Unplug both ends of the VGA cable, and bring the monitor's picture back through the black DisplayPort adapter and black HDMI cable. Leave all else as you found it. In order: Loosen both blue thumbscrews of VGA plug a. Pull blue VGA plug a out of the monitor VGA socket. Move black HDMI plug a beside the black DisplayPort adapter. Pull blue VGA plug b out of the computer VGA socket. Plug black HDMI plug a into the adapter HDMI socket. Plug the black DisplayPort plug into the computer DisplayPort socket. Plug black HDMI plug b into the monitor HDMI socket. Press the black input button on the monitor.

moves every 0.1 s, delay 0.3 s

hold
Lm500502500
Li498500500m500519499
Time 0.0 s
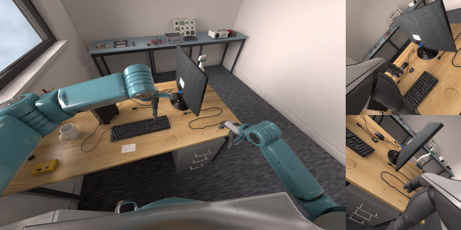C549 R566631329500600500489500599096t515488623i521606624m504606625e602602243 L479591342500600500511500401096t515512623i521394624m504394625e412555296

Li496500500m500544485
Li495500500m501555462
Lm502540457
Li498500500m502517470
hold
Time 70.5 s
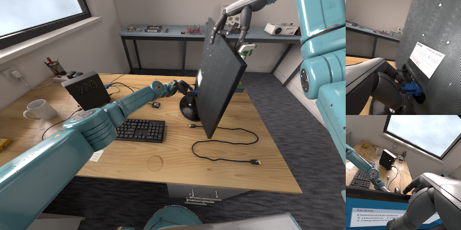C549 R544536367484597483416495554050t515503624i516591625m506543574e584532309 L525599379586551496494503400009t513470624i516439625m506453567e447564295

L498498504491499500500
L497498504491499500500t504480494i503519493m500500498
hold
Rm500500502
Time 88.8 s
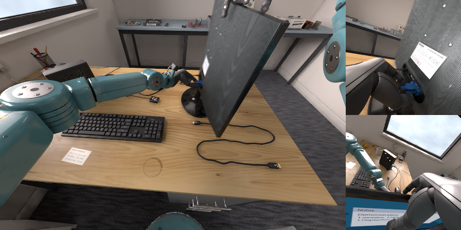C549 R546515357484597483416495554049t515503624i516591625m506543574e582519305 L526578368588547495494499400012t515472624i516435625m506455564e432546296

Rm499500500 Lt487497500i512502500m500500503
Lt485493500i514507500
Lt490492500i510508500m500500503
Rm500499501 Lt498492500i502509499
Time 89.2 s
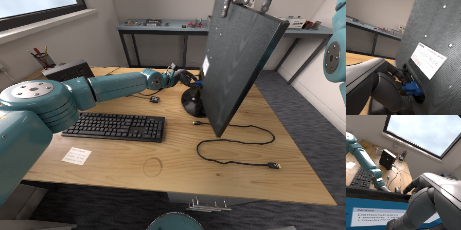C549 R546515357484597483416496555050t515503624i516591625m506543574e582519305 L525578368588547495494499400017t508475624i523431625m506455566e431545297

Lt505491499i496509498
Lt507490499i493510497
Lt507495500i494508498m500500503
Rm501499501 Lt506498500i495507498
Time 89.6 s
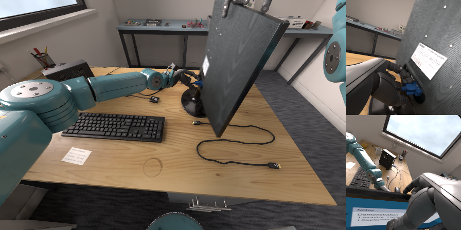C549 R546515357484597483417496555050t515503624i516591625m506544574e582519305 L525578369588547495495499400003t501466624i531440625m507455567e431545297

Lt507499500i495506498
Lt508499499i494506497
Lt510499499i493505497
Lt511499499i492505498
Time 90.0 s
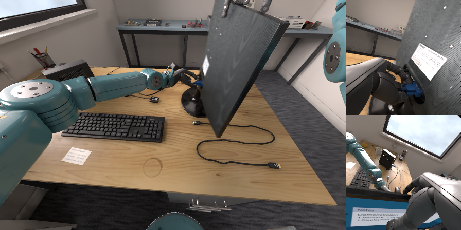C549 R546515357484597483416496555050t515503624i516591625m506543574e582519305 L525578369588547495495500400000t504463623i528440625m507456568e431545297

Lt513499499i492506498
Lt515498499i493507498
R502517502
Lt509509502i498497500
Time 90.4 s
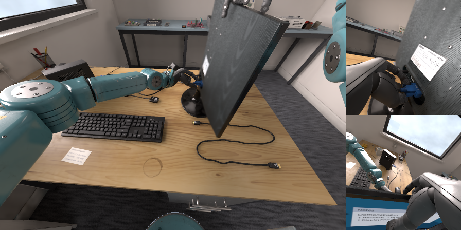C549 R546515357484597483416495554050t515503624i516591625m506543574e582519305 L525578369588547495495500400004t506465622i520435626m507456569e431545296

Lt509512503i499493501
Lt508511502i499492501
Lt499504500i504496500
Lt489499500i510500500
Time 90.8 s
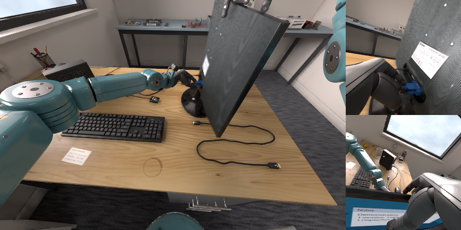C549 R546515357484597483416495554050t515503624i516591625m506543574e582519305 L525578369588548495495500400012t513472623i515435625m507456569e431545297

Lt484494500i515505500
Lt485492500i513508500
Lt493492500i506508499
Rm500499501 Lt502491499i499509498
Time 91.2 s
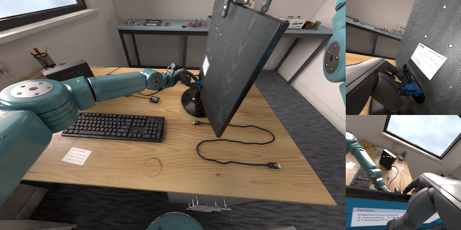C549 R546515357484597483416495554050t515503624i516591625m506543574e582519305 L525578369588547495495500400016t506475624i525432626m507456569e431545297

Lt507490499i494510498
Lt509494500
Li495507498
Rm500500501 Lt506498500i495506498
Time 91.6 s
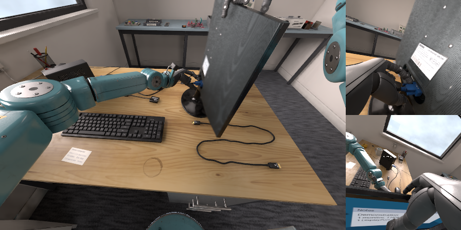C549 R546515357484597483416495554049t515503624i516591625m506543574e582519305 L525578369588547495495500400001t502464624i530440625m507456569e431545297

Lt507499499i494506497
Lt509499499i493505497
Lt511499499i493505497
Lt513499499i493505498
Lt515498499i493506498
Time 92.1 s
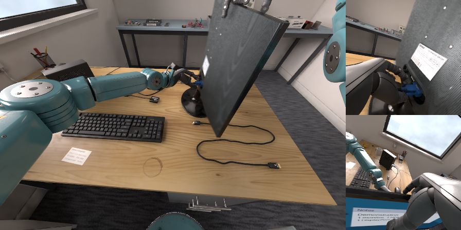C549 R546515357484597483416495555050t515503624i516591625m506543574e582519305 L525578369588547495495500400001t503464623i526440625m507456569e431545297

Lt515497500
Lt510499500i498508498
Lt509503501i499502499
Lt509510502i499495501
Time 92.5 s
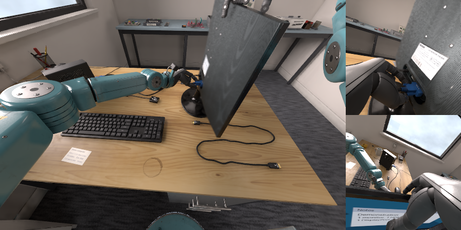C549 R546515357484597483416495555050t515503624i516591625m506543574e582519305 L525579369588547495495500400003t508464622i517437625m507456569e431545296

Lt509512502i499492501
hold
Lt502503500
Lt499501500
